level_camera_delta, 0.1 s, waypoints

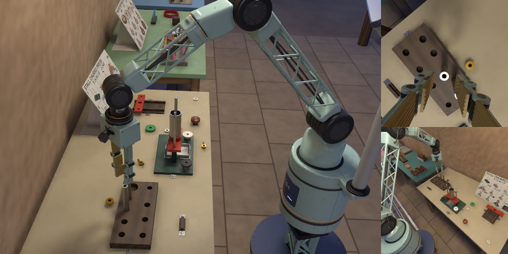R -202 974 1094, 0 100 0, -69 0 72, 44. Base. Camera 1185, 2 57 82, 100 -4 0

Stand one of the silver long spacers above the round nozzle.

R500535500 B500500500
